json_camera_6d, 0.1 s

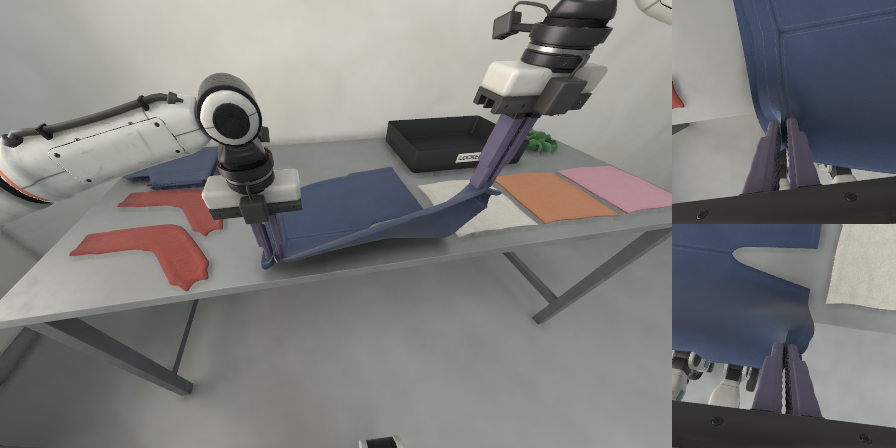R 255 -78 390, -2 69 72, 98 -12 14, 5. L -119 53 435, -1 69 72, 98 -12 12, 9. Base. Head -6 43. Camera 441, 0 -73 -68
{"right": {"position": [0.255, -0.078, 0.390], "rotation": [-0.178, -0.709, 0.682, 0.984, -0.117, 0.135], "gripper": 0.005}, "left": {"position": [-0.119, 0.053, 0.435], "rotation": [-0.174, -0.711, 0.681, 0.985, -0.121, 0.125], "gripper": 0.009}, "base": [0.000, 0.000, 0.000], "head": [-0.100, 0.750]}

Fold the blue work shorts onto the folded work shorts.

{"right": {"position": [0.256, -0.078, 0.389], "rotation": [-0.178, -0.710, 0.681, 0.984, -0.119, 0.133], "gripper": 0.007}, "left": {"position": [-0.120, 0.053, 0.435], "rotation": [-0.173, -0.712, 0.681, 0.985, -0.118, 0.126], "gripper": 0.005}, "base": [0.009, 0.000, 0.001], "head": [-0.100, 0.750]}
